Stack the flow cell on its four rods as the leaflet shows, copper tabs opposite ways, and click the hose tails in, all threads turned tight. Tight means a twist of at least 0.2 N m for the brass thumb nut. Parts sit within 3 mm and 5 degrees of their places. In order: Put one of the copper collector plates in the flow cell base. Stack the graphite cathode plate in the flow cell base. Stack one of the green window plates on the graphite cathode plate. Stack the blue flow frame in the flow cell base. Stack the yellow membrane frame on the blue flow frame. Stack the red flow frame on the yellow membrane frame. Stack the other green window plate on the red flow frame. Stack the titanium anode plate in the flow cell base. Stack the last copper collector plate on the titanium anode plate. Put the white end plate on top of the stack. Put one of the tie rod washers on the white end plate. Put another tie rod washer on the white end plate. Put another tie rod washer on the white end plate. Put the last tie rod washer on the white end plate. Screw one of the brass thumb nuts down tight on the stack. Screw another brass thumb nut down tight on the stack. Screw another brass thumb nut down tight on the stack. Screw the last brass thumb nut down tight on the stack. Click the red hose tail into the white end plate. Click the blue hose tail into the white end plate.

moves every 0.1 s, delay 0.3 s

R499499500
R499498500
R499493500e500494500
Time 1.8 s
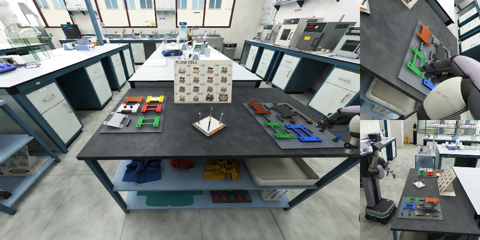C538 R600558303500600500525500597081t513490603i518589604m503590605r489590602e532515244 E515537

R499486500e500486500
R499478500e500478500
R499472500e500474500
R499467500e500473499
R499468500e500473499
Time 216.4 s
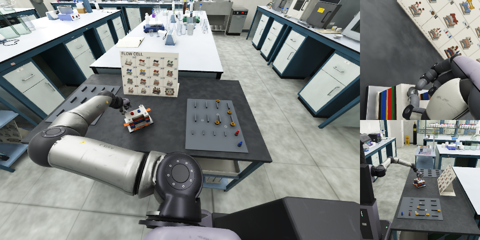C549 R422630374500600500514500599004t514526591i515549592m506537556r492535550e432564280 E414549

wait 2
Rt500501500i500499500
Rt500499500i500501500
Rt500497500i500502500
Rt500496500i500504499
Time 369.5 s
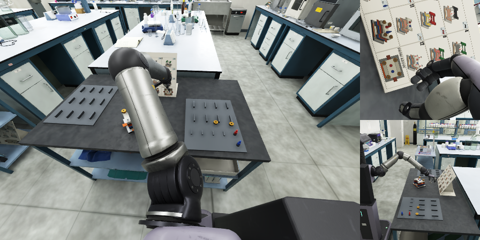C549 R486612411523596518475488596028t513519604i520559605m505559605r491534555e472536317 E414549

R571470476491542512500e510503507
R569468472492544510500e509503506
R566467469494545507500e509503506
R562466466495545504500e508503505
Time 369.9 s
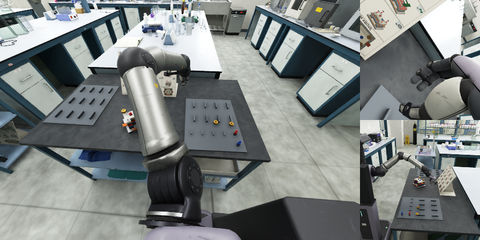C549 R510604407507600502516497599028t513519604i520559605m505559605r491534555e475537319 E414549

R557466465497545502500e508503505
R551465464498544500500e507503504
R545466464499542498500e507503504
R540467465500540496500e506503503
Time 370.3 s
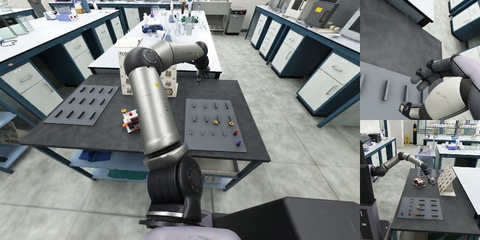C549 R532593397495600493562509578028t513519604i520559605m505559605r491534555e478537321 E414549

R534469467501537495500e505503503
R529471470502533495500e505503503
R523474473502528495500e504502502
R518478477502523495500e503501502
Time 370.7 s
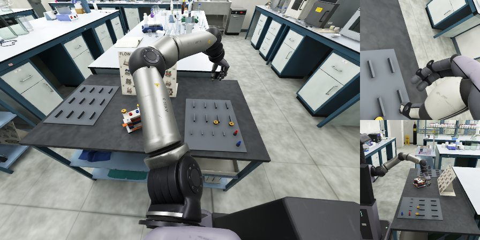C549 R548582386492600494591509540028t513519604i520559605m505559605r491534555e481537322 E414549

R513482481502518495500e502501501
R509487486502514496500
R505492491
hold
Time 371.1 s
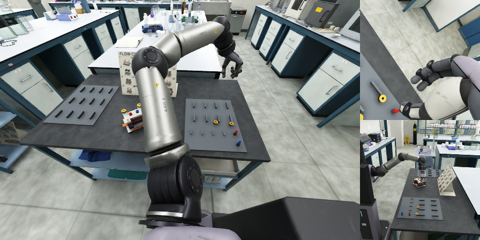C549 R558573377497600498600503506028t513519604i520559605m505559605r491534555e482538322 E414549

hold
R500499498500501500500
hold
hold
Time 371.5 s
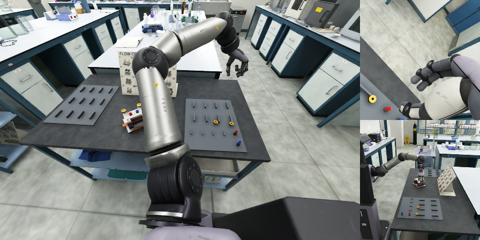C549 R560570374500600500600500494028t513519604i520559605m505559605r491534555e482538322 E414549

R499499499
hold
hold
R498499499
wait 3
R500502498t500498500i500501500m500501500
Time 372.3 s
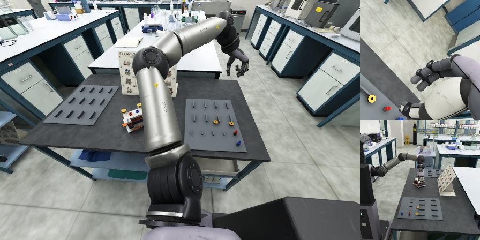C549 R560570373500600500600500493028t513519604i520559605m505559605r491534555e482538322 E414549

R504514497t500496500i500504500m500504500
R508528495
R513544493
R517554491
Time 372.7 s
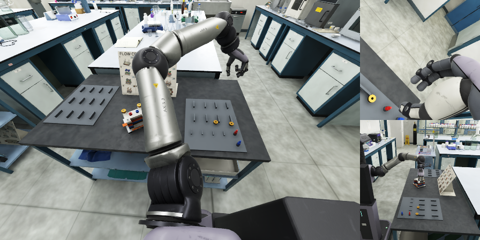C549 R560570373500600500600500493029t513519604i520560605m505560605r491534555e482538322 E414549

R519560490
R519562489
R519563489
R519563489
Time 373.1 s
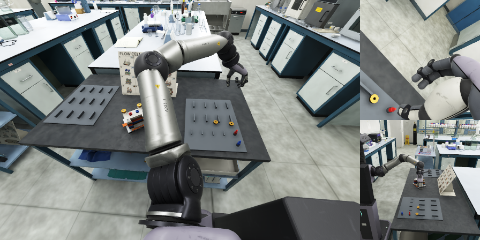C549 R565585371500600500600500493035t513516604i520563605m505563605r491534555e482541324 E414549

R519562490
R519562490
R518560491
R516558491
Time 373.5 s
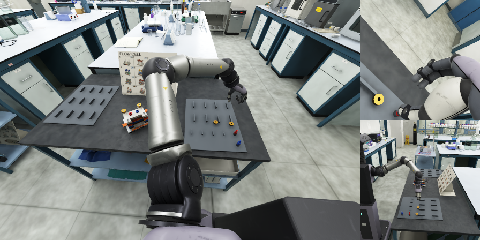C549 R572606368500600500600500493035t513516604i520563605m505563605r491534555e486546328 E414549

R511549493
R506538495
R502523497
hold
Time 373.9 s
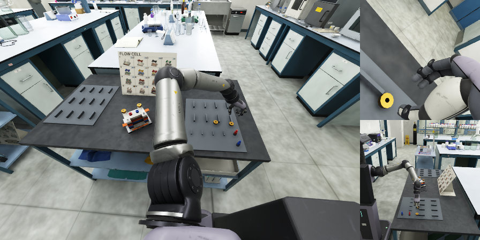C549 R578627365500600500600500493035t513516604i520563605m505563605r491534555e492554332 E414549

R500503499
hold
hold
hold
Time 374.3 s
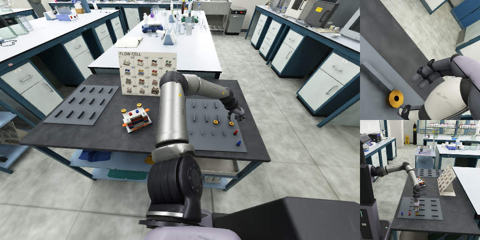C549 R579635365500600500600500493035t513516604i520563605m505563605r491534555e495558333 E414549

hold
R499507499
R499515499
R499520499
R498520499500499500500
R499518499
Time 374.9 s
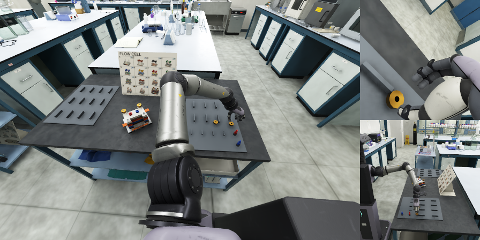C549 R579635365500600500600500493035t513516604i520563605m505563605r491534555e496559333 E414549

R499516499
R499511498
hold
R499501499
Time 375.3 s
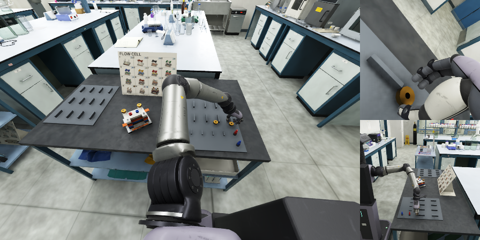C549 R579642365500600500600500493035t513516604i520563605m505563605r491534555e497562334 E414549

hold
hold
Rt500505500i500497500m500496500
Rt500506500i500496500
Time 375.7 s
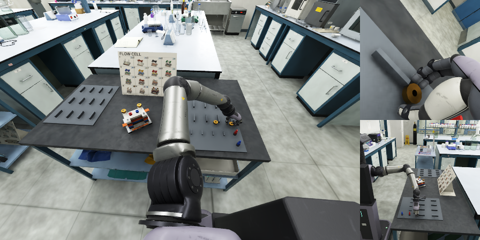C549 R579645365500600500600500494035t513516604i520563605m505563605r491534555e498563334 E414549

Ri500496500m500496500
Rt500504500i500496500m500496500
Rt500504500i500496500m500496500
Rt500504500i500496500m500496500
Rt500502500i500496500m500496500
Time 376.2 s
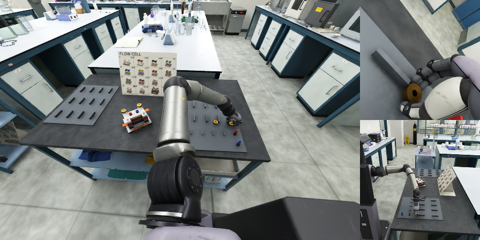C549 R579645365500600500600500494027t513520604i520560605m505560605r491534555e498563334 E414549

Rt500502499i499500500m500499500
Rt501508498i499498500m500497499r500500499
Rt501514496i499496499m500495498r500500497
Rt501514496i499494498
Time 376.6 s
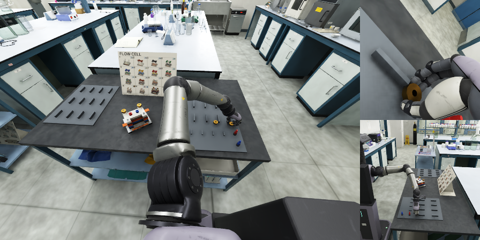C549 R579645365500600500600500494022t513522605i520557605m505556605r491534555e498563334 E414549

Rt501514496i499492498m500493497
Rr500500498
Rr500500498
Rr500500498
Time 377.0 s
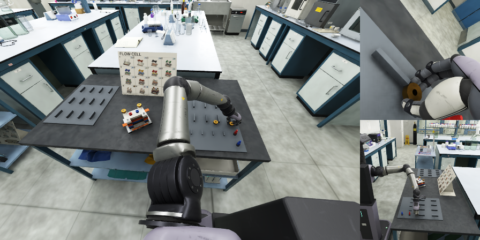C549 R579645365500600500600500494020t513524604i520557605m505556605r491534553e498563334 E414549

hold
Rr500501498
R498494499
R497484499
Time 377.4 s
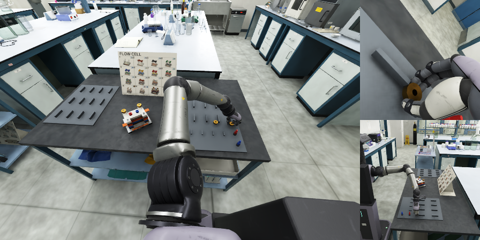C549 R579645365500600500600500494019t513524604i520557605m505556605r491534550e498563334 E414549

R487478499m500494498r500501498
R473477498500498500500
R456480497500496500500
R444482496500495500500
R436484496500494500500
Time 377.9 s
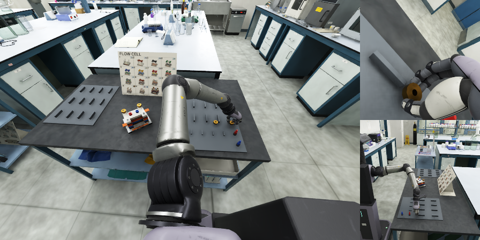C549 R578642365500600500600500493019t513524604i520557605m505556605r491535549e496561334 E414549

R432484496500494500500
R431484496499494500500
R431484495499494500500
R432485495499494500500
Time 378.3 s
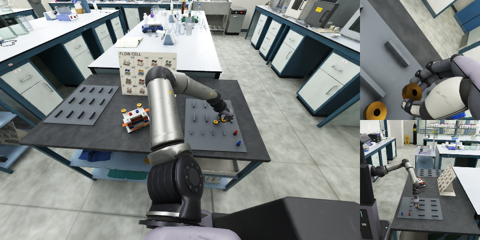C549 R561636364500600500600500498019t513524604i520557605m505556605r491536547e483552329 E414549

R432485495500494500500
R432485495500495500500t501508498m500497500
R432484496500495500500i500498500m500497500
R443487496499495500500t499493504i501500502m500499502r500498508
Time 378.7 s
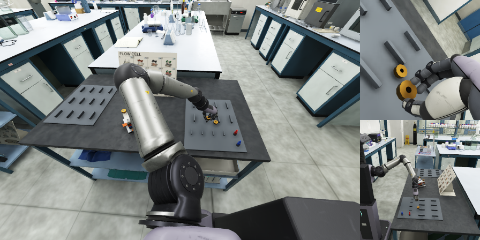C549 R539631363500600500600500506010t513530603i519554605m505552603r491536547e466546320 E414549

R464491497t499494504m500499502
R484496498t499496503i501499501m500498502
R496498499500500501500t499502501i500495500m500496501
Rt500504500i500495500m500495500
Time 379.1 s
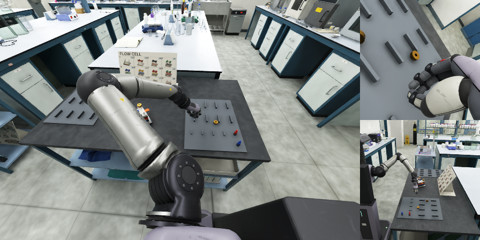C549 R517626362501600500599499512000t514537601i519549604m505548603r491535548e451545307 E414549

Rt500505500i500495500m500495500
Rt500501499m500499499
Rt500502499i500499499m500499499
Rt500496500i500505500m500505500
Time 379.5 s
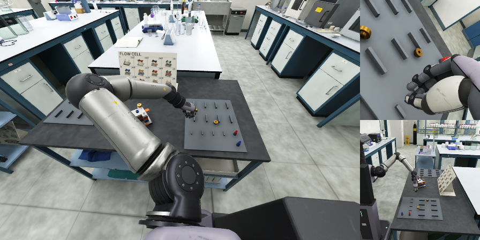C549 R512625361500600500599500513000t513534605i520546606m505545606r491534555e449545304 E414549

Rt500487501i500514501m500513501
Rt500481500i500517500m500518500
Ri500514500m500515500
hold
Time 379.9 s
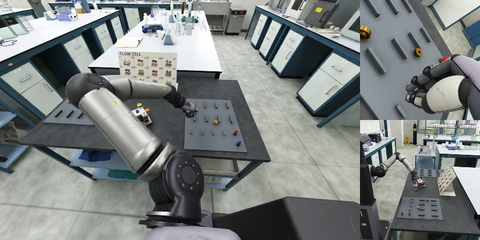C549 R513625361500600500599500513000t513535604i520545605m505544605r491534555e449545304 E414549

Ri500504500
Rt500498500
hold
hold
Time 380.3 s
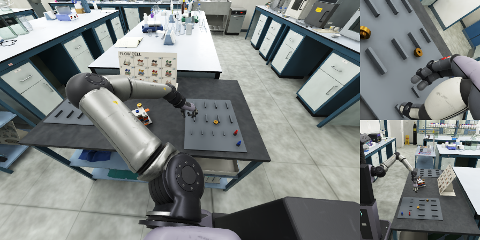C549 R513625361500600500599500513032t513518604i520562605m505562605r491534555e449545304 E414549

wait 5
R501500499
hold
hold
R500499499
hold
hold
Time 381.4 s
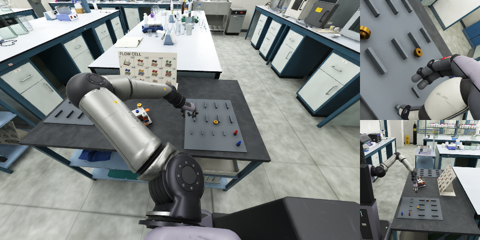C549 R513625361500600500599500513035t513515604i520563605m505563605r491534555e449545304 E414549

hold
Rt500497501i499505501m500496498
Rt500489501i497513501m499483487
Rt500480501i495521500m499477474
Rt500478498i494521497m500479462
Rt500483498i495514497m501489472
Rm501496483
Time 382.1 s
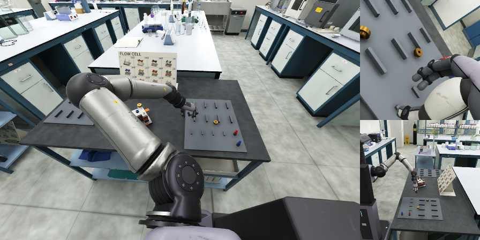C549 R513625361500600500599500513038t512512605i519568606m505557602r491534555e449545304 E414549

Rm500499493
hold
R500499501501498500500t500509501i500495501m500500498
R500500507503492501500t500517501i500488501
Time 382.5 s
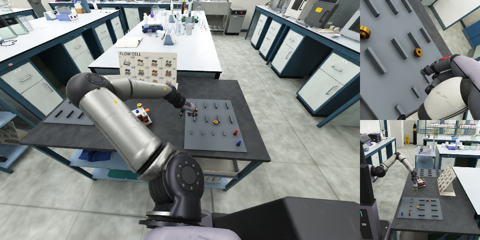C549 R513625361500600500599500513059t513491604i513588604m505537566r491534555e449545304 E414549

R499501513505486502500t500516501i500489501
R499502516507481502500t500513500i500487500
R499502516508479502500i500488500
R498502515509478503500i500497500
